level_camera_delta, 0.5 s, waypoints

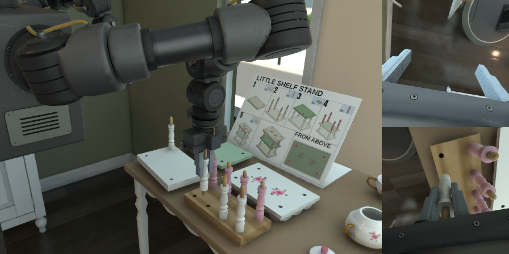R 39 438 764, 1 100 0, 80 -1 60, 21. L -282 324 1208, 12 98 -16, -80 0 -61, 110. Base. Camera 567, 0 38 92, 100 -1 0

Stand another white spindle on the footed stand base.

R387489654499507501480 L500501501500500500500 B500500500
